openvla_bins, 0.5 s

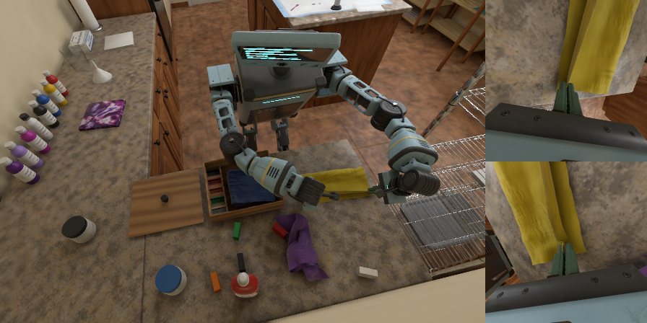R 246 133 901, 19 20 96, 9 97 -22, 2. L 504 114 896, -16 24 96, -9 -97 23, 2. Base. Camera 1763, -5 -57 -82

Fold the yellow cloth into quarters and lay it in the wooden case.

128 128 128 128 128 128 51 128 128 128 128 128 128 51 128 128 128
